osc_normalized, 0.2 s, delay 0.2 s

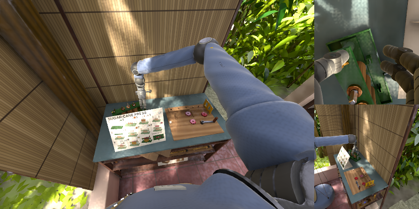R 833 -48 166, 0 -2 -100, -99 11 -1, 57, tips 0 -43 177, 15 37 178, -15 37 178. Base. Head -13 46. Camera 138 -23 870, 68 -15 -72, -22 -98 0

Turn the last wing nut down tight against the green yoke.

[0.035, 0.107, 0.000, 0.009, 0.000, -0.018, 0.33, 0.000, 0.008, -0.003, 0.000, 0.000, 0.000, 0.000, 0.000, 0.000, 0.000, 0.000, 0.000, 0.000, 0.000]
